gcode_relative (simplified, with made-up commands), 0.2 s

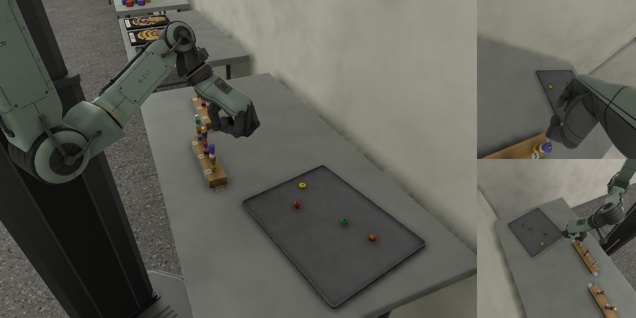R 117 390 141, -1 -1 -100, 91 41 -1, 10, tips 22 36 128, 23 77 130, 8 52 89, -13 48 79. Base. Camera 635 -65 594, -59 53 -61, 69 73 -3

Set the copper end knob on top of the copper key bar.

G91 G1 X47.2 Y7.9 Z-4.1 A0.2 B-0.2 C3.3 S9.7
